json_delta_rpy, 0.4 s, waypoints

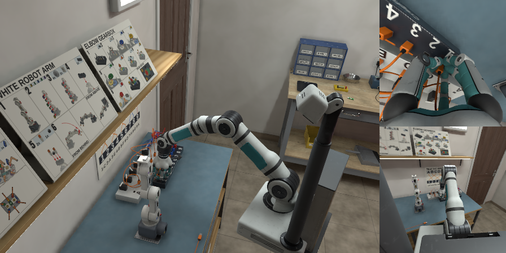R 711 34 65, 9 2 -100, -3 100 2, 12, tips 0 -12 145, 11 -4 144, 7 10 144, -6 17 145, -14 -9 146. Base. Camera -153 1164 1289, 44 -72 -53, -84 -55 5

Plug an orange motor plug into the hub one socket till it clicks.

{"arm": {"position": {"x": -4.6, "y": -1.5, "z": -0.6}, "rotation": {"roll": 0.0, "pitch": 0.1, "yaw": 0.0}, "grip": 0.17, "thumb": {"thumb_x": 0.0, "thumb_y": -9.2, "thumb_z": 2.0}, "index": {"index_x": 8.2, "index_y": -2.7, "index_z": 2.2}, "middle": {"middle_x": 4.8, "middle_y": 7.3, "middle_z": 2.2}, "ring": {"ring_x": -7.5, "ring_y": 0.5, "ring_z": 1.3}, "little": {"little_x": -7.9, "little_y": 2.9, "little_z": 0.4}}, "base": {"forward": 0.0, "left": 0.1, "turn_left": 0.0}}
